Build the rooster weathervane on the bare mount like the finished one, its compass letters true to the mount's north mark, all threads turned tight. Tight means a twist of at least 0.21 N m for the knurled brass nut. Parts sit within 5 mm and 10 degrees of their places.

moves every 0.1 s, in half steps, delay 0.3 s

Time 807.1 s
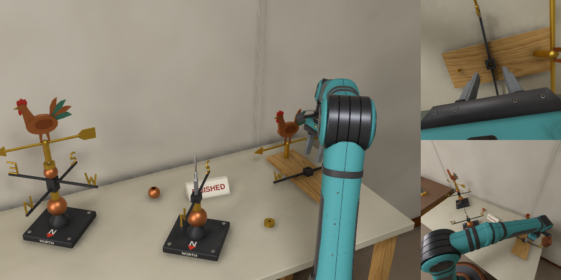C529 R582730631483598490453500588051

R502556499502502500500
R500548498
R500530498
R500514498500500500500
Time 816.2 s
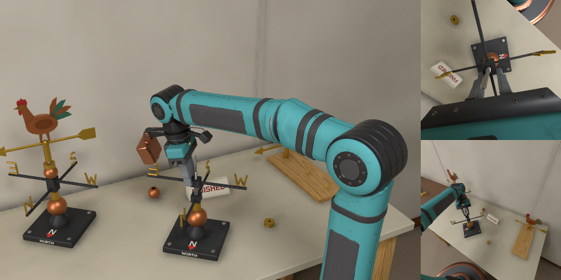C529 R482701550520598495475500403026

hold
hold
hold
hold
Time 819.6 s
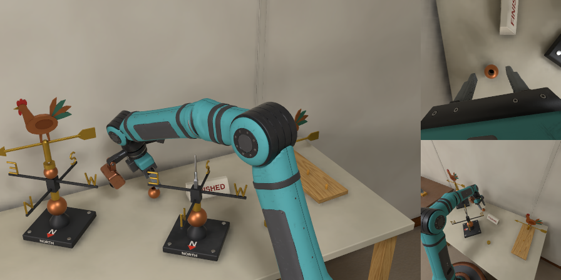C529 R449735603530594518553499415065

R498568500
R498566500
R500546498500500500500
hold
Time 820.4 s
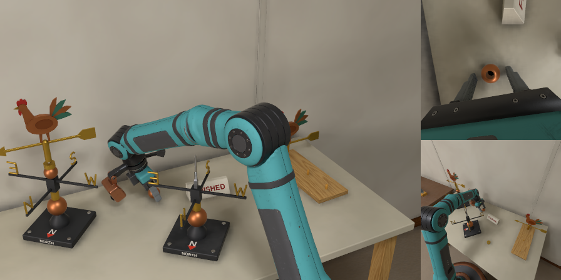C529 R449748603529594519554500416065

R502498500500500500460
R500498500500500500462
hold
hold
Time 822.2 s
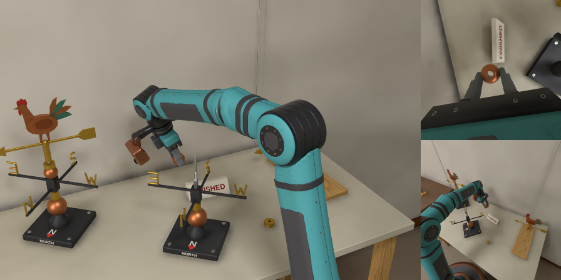C529 R471714604530594516547500412038

R510398395500502500500
R503402389500504500500
R502406385
R506412380500506500500
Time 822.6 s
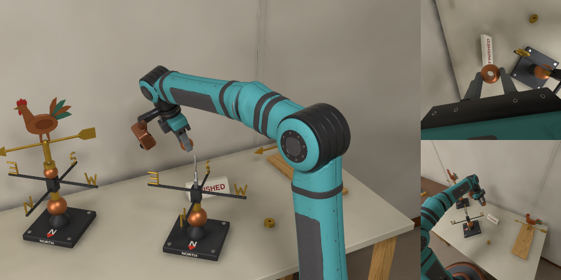C529 R478696592530594515545500410038

R513422375500510500500
R524436374498516500500
R533454376498522500500
R537476394498524500500
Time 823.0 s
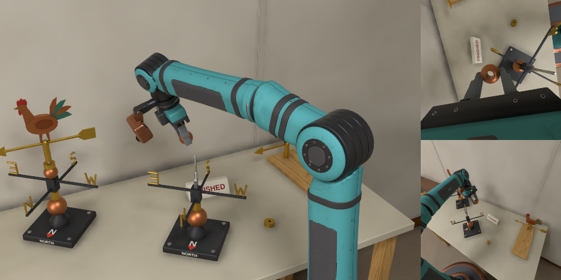C529 R478681574530594515543501410038

R537494419498522500500
R527502451500516500500
R514504477
hold
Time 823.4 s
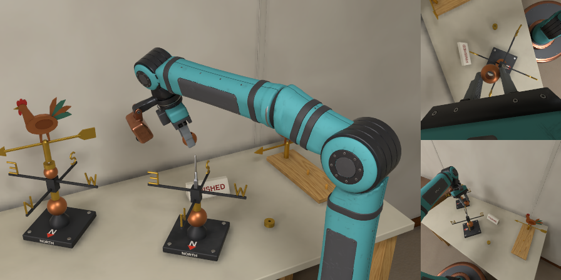C529 R483672555532594512534501406038

hold
hold
hold
R503510497
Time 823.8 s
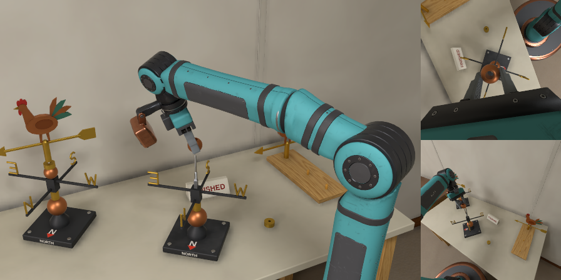C529 R486673549533594510527501404038

R503524497498500500500
R503536497
R500542498
R500556498
R502572499
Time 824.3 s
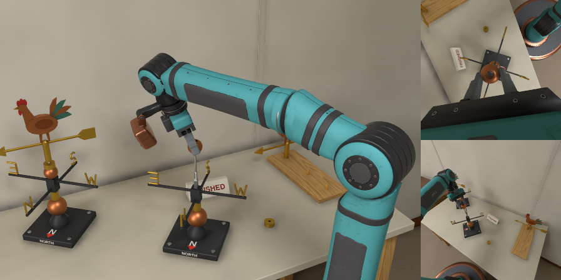C529 R486675549533594509527500404038

R502588500
R502594499
R500580498
R500562498
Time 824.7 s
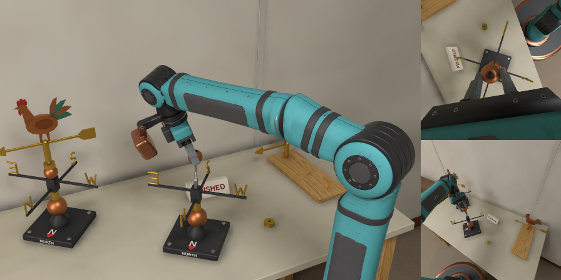C529 R486682548533594509527500404038

R500544498
R502536499
R502524499
hold
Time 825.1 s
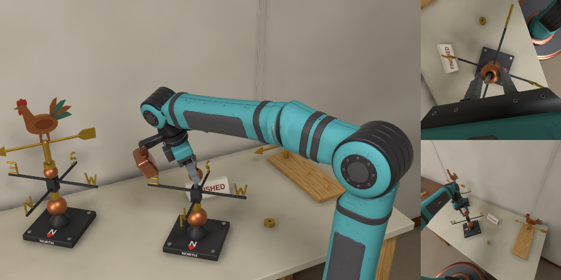C529 R486697549533594509527500404038

hold
hold
R500498498500500500526
hold
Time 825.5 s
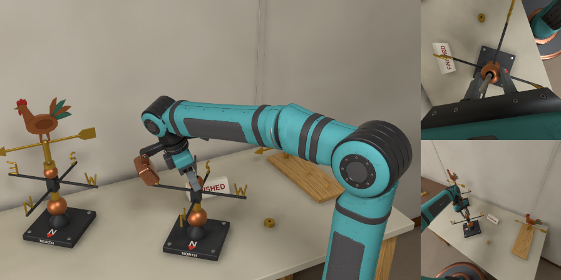C529 R486702548533594509527500404038

hold
hold
R502494500
R504474501
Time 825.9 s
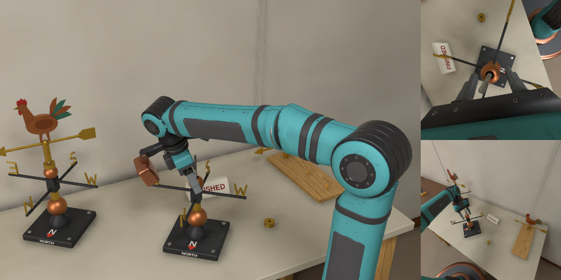C529 R486702548533594509527500404064

R510452501501502504500
R528436505500508508500
R551432509497516514492
R580438516496520517500
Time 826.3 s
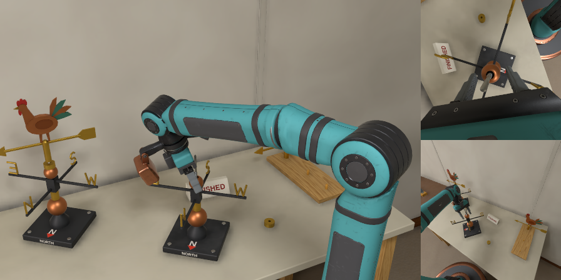C529 R486700549533594509527500404064

R604448520497522520500
R620458524498522518500
R628466524498520516500
R631474527499520514500
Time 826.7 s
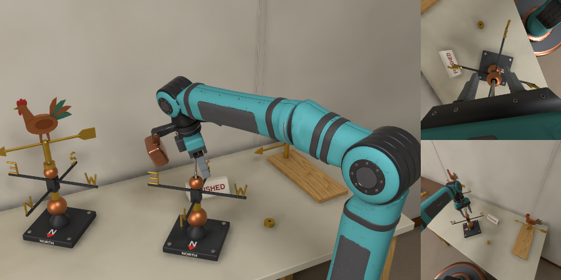C529 R492691550528596506520500402056

R633482528500518515500
R627504528500518515500
R618532530500516515500
R600568527501516513500
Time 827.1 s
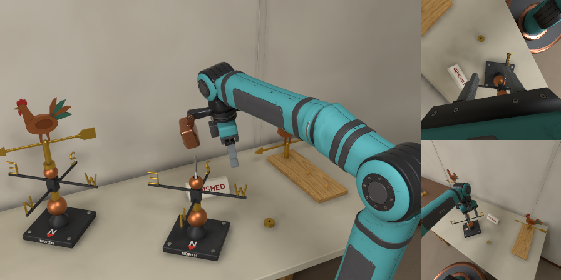C529 R514685555517599501507499400056

R582596527501516511500
R560616523502514509500
R543628519502512509500
R529634518502510509500
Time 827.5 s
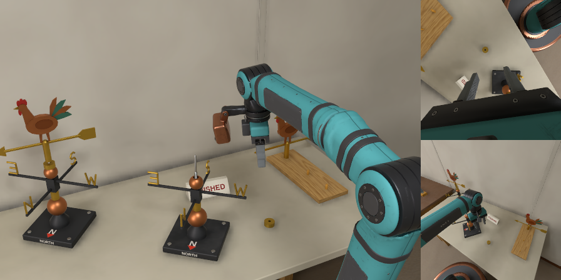C529 R533691560508600499498500400056

R519638513500508506500
R509636513500506506500
R504628509501506504500
R502608509
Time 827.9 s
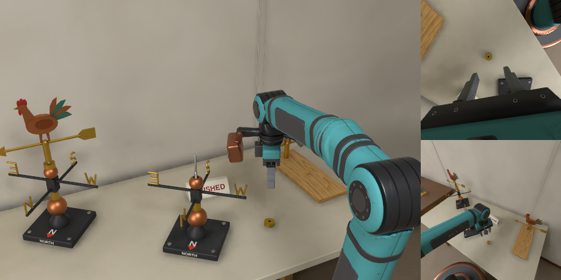C529 R540712563503600499491500400056

R501582504501504502500
R501550502
R500524500501502502500
hold
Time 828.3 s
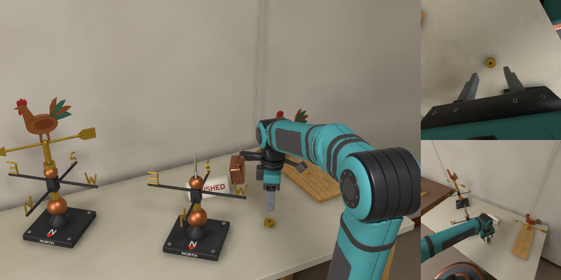C529 R540730565501600499488499401056

hold
hold
hold
hold
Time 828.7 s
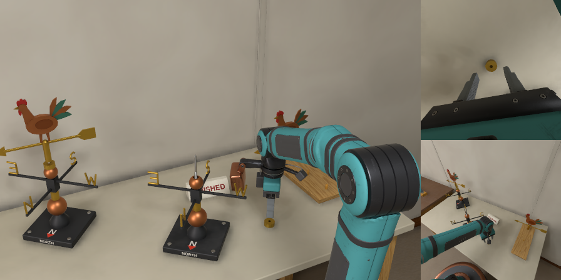C529 R540737566500600500487500401056

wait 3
R500514498
R501530496
R501548496
R501556496
R500552498
R500542498
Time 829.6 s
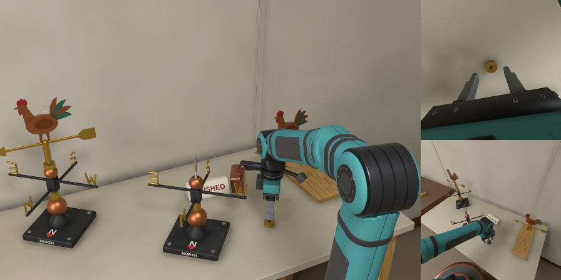C529 R540740566500600500487500401056

R500526498
R500512498
hold
hold
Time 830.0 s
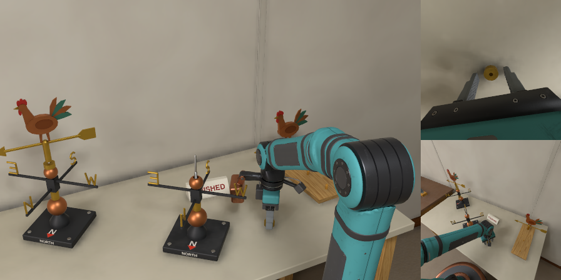C529 R540748565500600500487500401056

R500498498500500500460
R500498498500500500460
R500498498500500500460
R500498498500500500469
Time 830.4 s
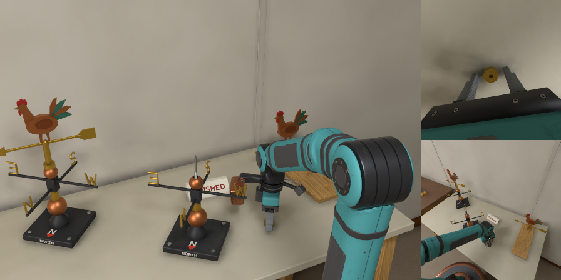C529 R540749565500600500487500401056

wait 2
R506472501500498500500
R516442504
R532408512500494500500
R547390516500490500500
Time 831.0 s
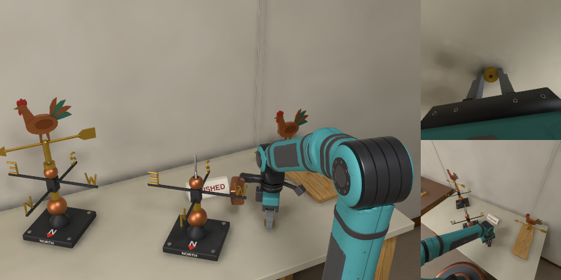C529 R540749565500600500487500401031

R551380519500484500500
R542378515500480498500
R511374505500472498500
R479370495500464498500
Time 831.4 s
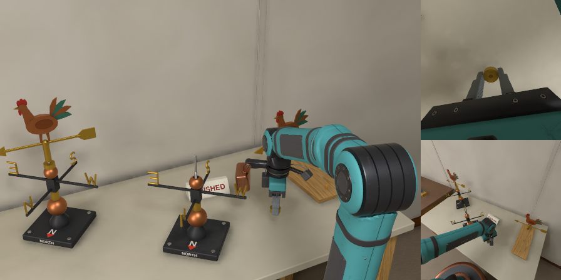C529 R545735567499600500491500400031

R448370485500458500500
R427376477500454500500
R412384472500454500500
R403392469500454502500
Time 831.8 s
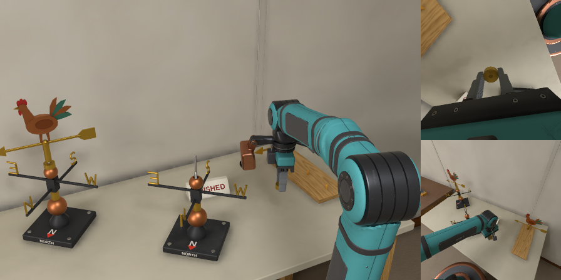C529 R547715569500600500507500400031

R397396466500454502500
R395400465500452502500
R390406464500452502500
R386412461498452501500
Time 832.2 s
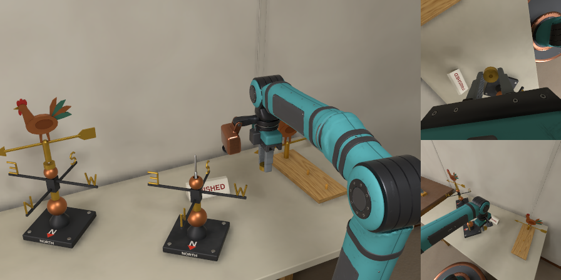C529 R533696564500600500532500405031

R380422459498452500500
R375432456500450500500
R371450455500450502500
R374466454500454502500
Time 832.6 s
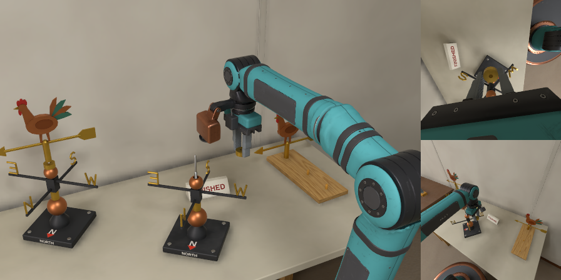C529 R515681559500600500556500417031

R391486458498462501500
R414498466500470502500
R446504478
hold
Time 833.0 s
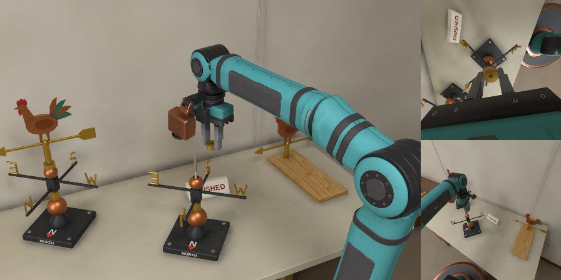C529 R495673552501600500576500435031

hold
hold
hold
R500510500
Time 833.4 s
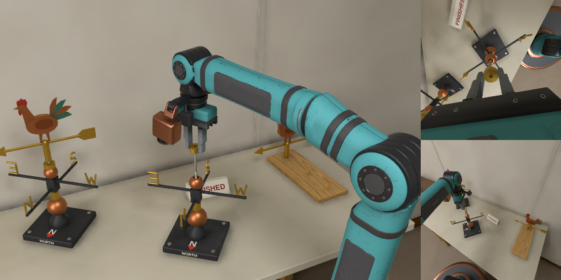C529 R486674549500600500583500444031

R502522500
R502532500
R502536499
R500544498
R500552498
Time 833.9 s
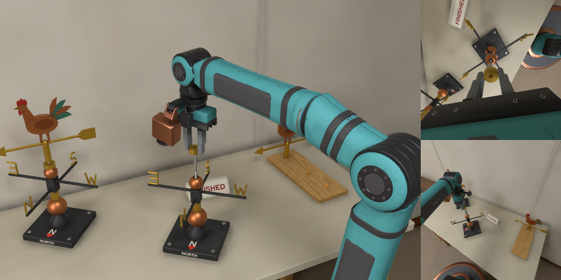C529 R486675549500600500583500444031

R500554498
R502548499
R502540499
R502534499
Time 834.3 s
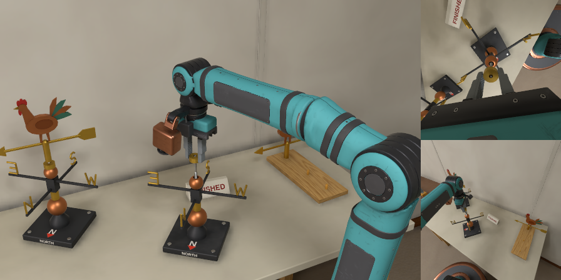C529 R486681549500600500583500443031

R500530498
R500528498
hold
hold
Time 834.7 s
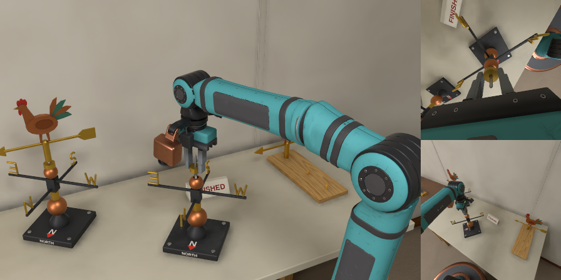C529 R486690549500600500583500443031

R502502500
hold
hold
R500502500500542500500
